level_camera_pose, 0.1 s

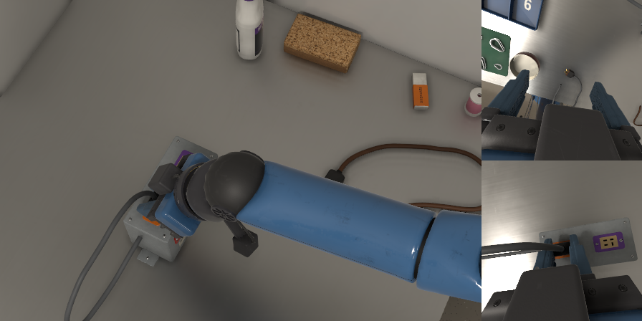R -133 989 422, -51 81 27, 46 0 89, 25. L -110 846 120, 0 100 0, 30 0 95, 94. Camera 1095, -2 90 44, 100 2 0
R467747355449581527546500589025 L472712280500600500530500595094

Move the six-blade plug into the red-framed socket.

R467747355449582527546500589000
